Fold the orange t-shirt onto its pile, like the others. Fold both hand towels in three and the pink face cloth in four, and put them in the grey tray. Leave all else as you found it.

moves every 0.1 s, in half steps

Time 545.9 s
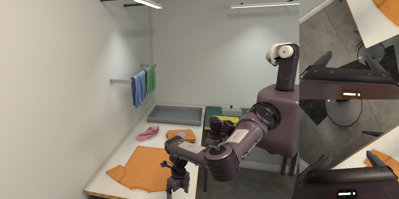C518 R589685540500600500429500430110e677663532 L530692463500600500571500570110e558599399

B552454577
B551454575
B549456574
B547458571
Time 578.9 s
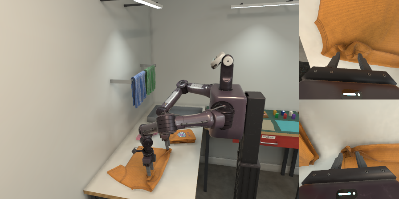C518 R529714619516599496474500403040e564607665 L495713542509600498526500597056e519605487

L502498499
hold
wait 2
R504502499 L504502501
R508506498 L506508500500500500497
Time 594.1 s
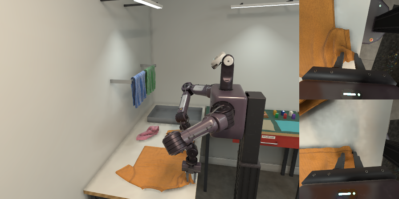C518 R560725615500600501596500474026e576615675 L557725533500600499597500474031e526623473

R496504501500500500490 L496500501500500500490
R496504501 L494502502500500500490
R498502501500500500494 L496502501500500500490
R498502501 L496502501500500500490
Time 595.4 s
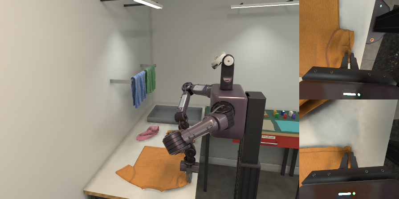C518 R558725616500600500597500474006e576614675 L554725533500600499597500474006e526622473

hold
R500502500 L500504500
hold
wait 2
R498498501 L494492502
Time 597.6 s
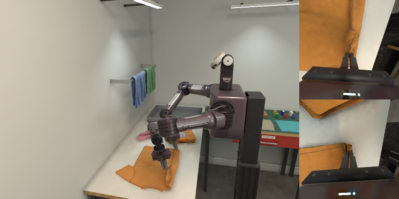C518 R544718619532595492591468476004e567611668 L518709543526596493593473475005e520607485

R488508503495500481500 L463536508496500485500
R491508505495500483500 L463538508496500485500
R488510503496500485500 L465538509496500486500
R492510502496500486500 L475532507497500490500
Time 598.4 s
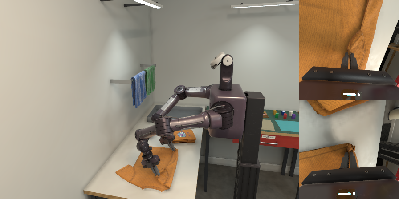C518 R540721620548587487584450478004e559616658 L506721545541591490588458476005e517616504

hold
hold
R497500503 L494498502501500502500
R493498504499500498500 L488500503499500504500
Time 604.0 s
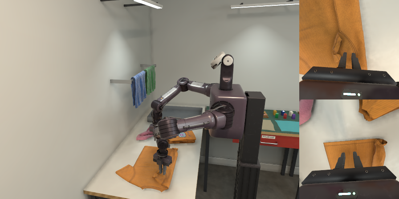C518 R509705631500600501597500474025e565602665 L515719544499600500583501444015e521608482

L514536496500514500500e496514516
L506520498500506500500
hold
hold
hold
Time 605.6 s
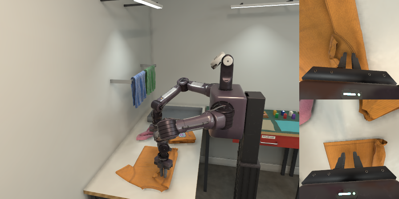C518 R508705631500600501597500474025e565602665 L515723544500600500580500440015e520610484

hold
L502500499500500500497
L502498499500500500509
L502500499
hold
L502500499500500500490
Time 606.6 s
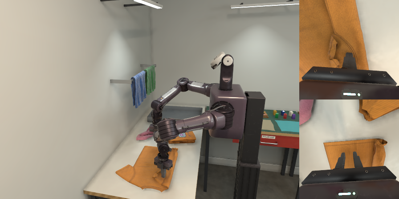C518 R509705631500600501597500474025e565602665 L515724544500600500580500440000e520610484

L493500506500500500534
L493500506
L493500506500500500531
L491500506
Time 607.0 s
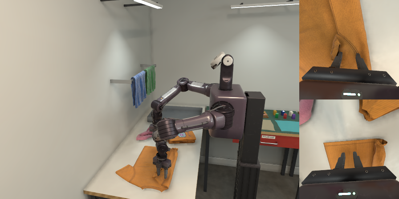C518 R508705631500600501597500474025e565602665 L513724546500600500580500440045e520611486

L491500506501500502512
L493500506
L493502506500500500510
L491502506
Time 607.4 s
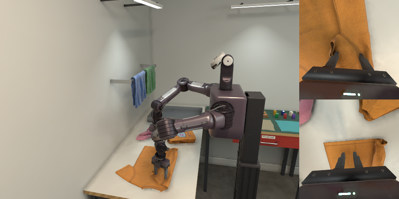C518 R509705631500600501597500474025e565602665 L511724547500600500580500440065e519611487

L493500506500500500511
L493500506
L493502506500500500510
L491500506
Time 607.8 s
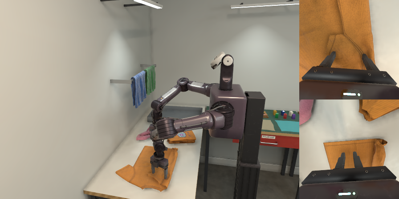C518 R509705631500600501597500474025e565602665 L509724549500600500580500440085e519611489

L493500506500500500510
L491502506
L493502506500500500511
L494500508
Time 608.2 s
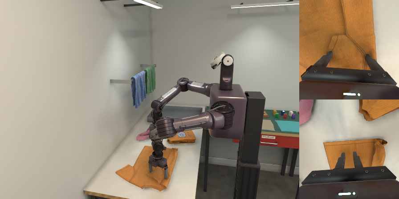C518 R509705631500600501597500474025e565602665 L507724550500600500580500440106e518612491

L495500505
hold
hold
hold
R497508505 L500484500501500502497
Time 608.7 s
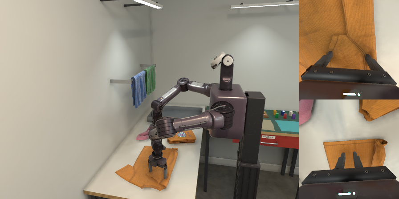C518 R509705631500600501597500474025e565602665 L506724551500600500580500440106e518612491

R494518510 L498468501501500502490
R491526513 L488462503500500500490
R487530514 L473464507500500500461
R491524513 L451476511
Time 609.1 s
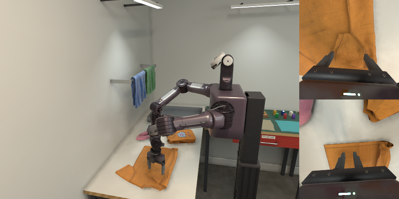C518 R506711634500600501597500474025e564605664 L503717552500600500580500440096e518608491

R496514507 L434488516500498500460
R497508505 L428494517500498500460
R499506502 L426496518500498500460e493504552
R499506502e492498492 L426496518500498500468e495506559
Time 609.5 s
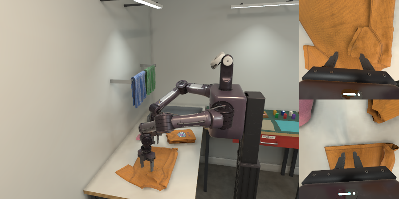C518 R505714635500600501597500474025e563607663 L487716556500600500581500441061e517608499

R499506504e494500491 L426496518501498502472e496506563
R499504502 L428498517e497512567
R501506502 L430498517501500502472e501522572
R501504502 L444498515
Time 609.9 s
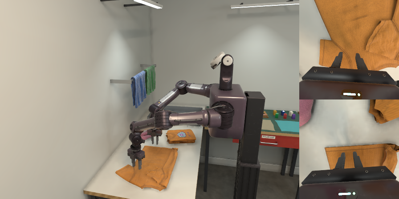C518 R504715636500600501597500474025e562607662 L470715560500600500582500442034e517610512

R501502502 L461498508
R502500499 L482498503
L496498499
L501498498500498500500
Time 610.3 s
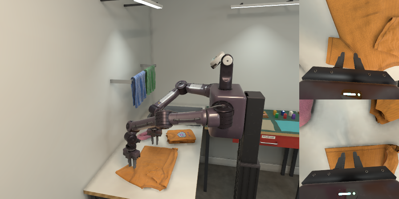C518 R504716636500600501597500474025e562607662 L464715561500600500582500442028e518612518

L503498497
hold
hold
hold
L505498497
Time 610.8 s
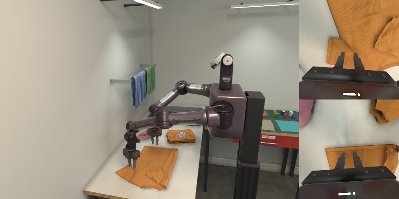C518 R504716636500600501597500474025e562607662 L464715561500600500582500443028e518612519

L507498496
hold
hold
hold
B503500500
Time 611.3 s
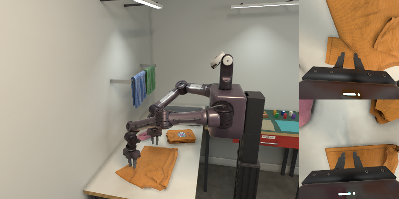C518 R504716636500600501597500474025e562607662 L465715561500600500582500443028e518612518

B511500500
R500500500498500501500 B521500500
L498502499 B529500500
R496502501 B533500501
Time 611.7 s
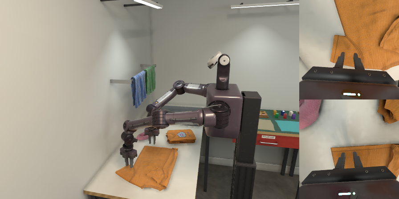C518 R496716638500600500597500474025e554607664 L457715563500600500582500443028e510613521

B532500501
B526500500
B517500500
L512492497501500502500 B507500500
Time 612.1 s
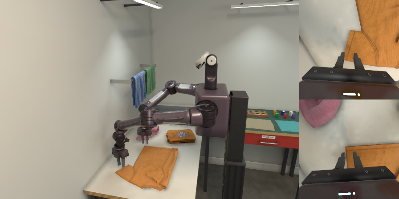C518 R484716641500600500597500474025e543607668 L445716566500600500582500443028e498612522

hold
L507496496
hold
hold
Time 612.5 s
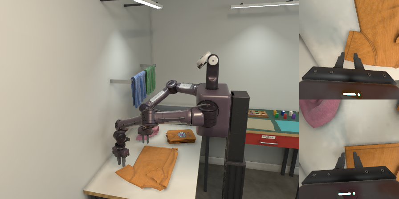C518 R485715641500600500597500474025e543607668 L446715566499600500582501443028e498612522

hold
hold
hold
hold
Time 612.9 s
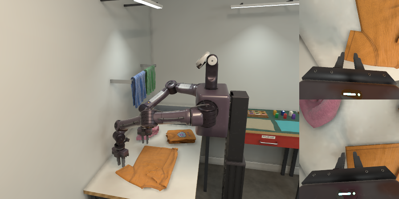C518 R484716641500600500597500474025e543607668 L445715566500600500582500443028e498612523

R504506499 L505506497
R504514499 L503516497500502500500
R503524497 L504526499500504500500
R501528498 L506530498500504500500
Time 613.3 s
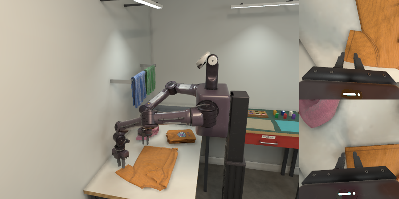C518 R485718641500600500597500474025e543609667 L445718566499600500581500442028e499614524

R505524497 L507528496500504500500
R504516499 L505518497
R504508499 L505508497
hold
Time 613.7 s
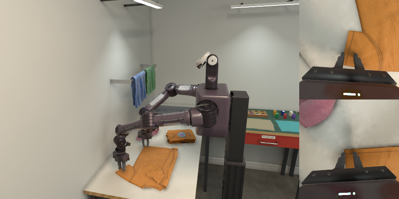C518 R485724641500600500597500474025e542612666 L446723566500600500580500440028e499617525

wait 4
R501496498
hold
hold
hold
R502500499 L504500499
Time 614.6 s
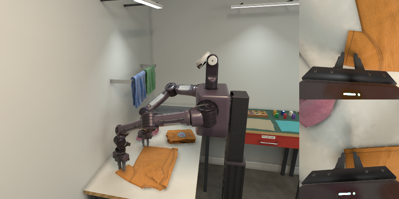C518 R485723641500600500597500474025e542612666 L446723566500600500580500440028e499617525

R502502499
L503502497
R504500499 L503502497
R502502499
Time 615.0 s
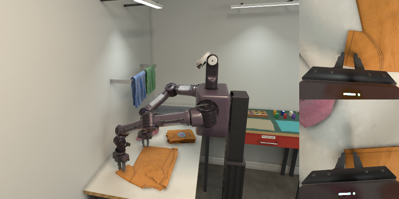C518 R485724641500600500597500474025e542612666 L446724566500600500580500440028e499618526

R502504499 L506500498
R501504498 L506502498
R502504499 L503502497
R504504499500500500494 L505500497500500500496
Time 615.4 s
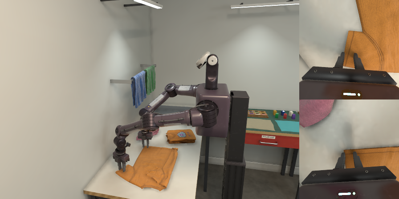C518 R485725641500600500597500474025e542613666 L446725566500600500580500440028e499618526

R506502498 L507502496
R508502498502500499490 L507502494500500500490
R508502498 L509502494
R508504498500500500490 L509502494500500500492
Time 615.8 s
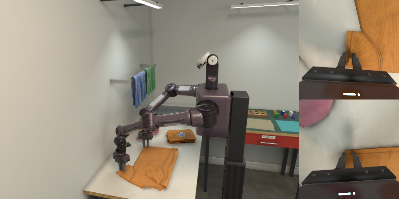C518 R485725641500600500597500474021e542613666 L446725566500600500580501440018e499618525

R506504498500500500495 L509504494
R508504498500500500493 L508504492499500498497
R508504498 L508504492
R510502497500500500495 L508504492500500500495
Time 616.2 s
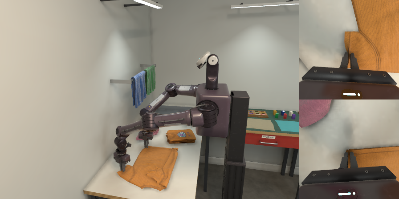C518 R486725641500600500597500474006e542613666 L447725565500600501580500440007e499618523

R510502497 L508504492
R508504498 L509504494
hold
R506502498
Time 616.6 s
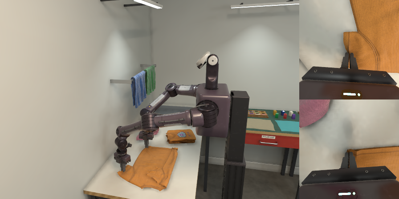C518 R487725640500600500597500474002e543613667 L448725564499600501580501440004e499617522

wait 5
R504504499
hold
hold
R508498498 L511494495498498501500
R512492497501500502500 L520482490498494501500
R515484496501500504500 L528464490501492502500
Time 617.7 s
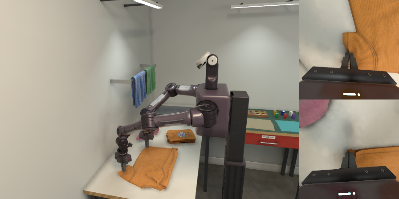C518 R488724640499600500597501474002e543612668 L450723564499600500581501442004e498616519

R517476495501500504500 L536452488501490504500
R519474495501500504500 L542450487501488504500
R521476494501500504500 L544454486501488504500
R521480494502500506500 L544458486501486504500
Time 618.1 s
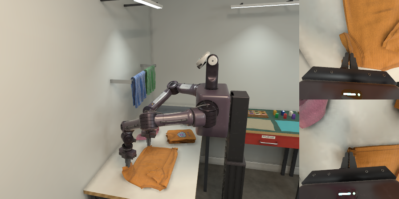C518 R492719639496600501597504474002e547609672 L458713561496600501586504449004e497608506

R521482494502500508500 L544458488503484505500
R523482494503500510500 L546460488504484507500
R525482493503500510500 L548462485505482509500
R525482493503500512500 L548466487505482511500e511480458
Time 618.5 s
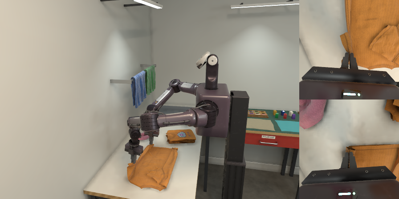C518 R496716638490599503596511474002e552607677 L468704559490599503591511460004e499604494

R527484493503500512500 L548470485505482511500
R527490493503500512500e516492512 L552478484505480511500
R525494493504500514500 L552486486507480511500
R525500493504500515500 L552502486507482512500
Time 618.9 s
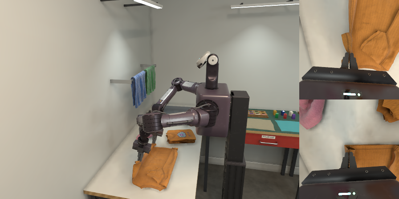C518 R502713636480598505595521475002e557605681 L479699556480598505595520475004e502601485

R527506493505500517500 L552518484509482512500
R525508493505500517500 L550526485509482512500
R523510494505500517500 L548532487507484512500
R521512494505500517500 L546536488507484512500
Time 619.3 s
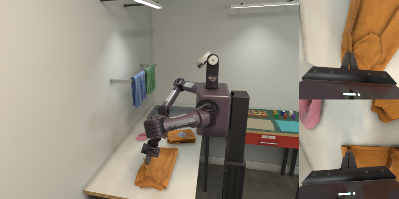C518 R506715635469595508592532476002e561607684 L488704553471595508595530488003e504606480

R520514497505500517500e519524507 L544536488509484512500
R519514495504500515500e519528509 L544536488509486512500
R519514493504500514500e519530509 L546536486509488512500
R517514493504500514500e519526509 L542538487509488512500
